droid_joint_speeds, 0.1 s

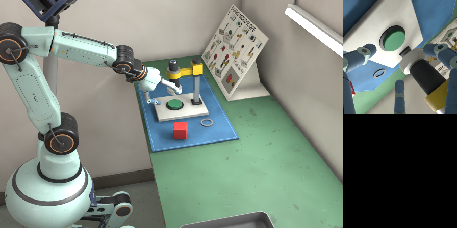R joints -2 -31 132 26 29 -39, 384 67 105, 61 24 -76, 70 29 65, 82, tips 0 -49 147, 43 25 147, -42 24 147. Torso joints 57. Base. Camera 160 -1113 852, 16 80 -58, 97 -22 -3

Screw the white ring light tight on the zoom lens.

[-0.53, -0.05, 0.05, -1.64, -0.16, 2.12, 0.42, 0.000, 0.000, 0.000, 0.000, 0.000, 0.000, 0.000, 0.000, 0.000, 0.000, 0.000, 0.000, 0.00]
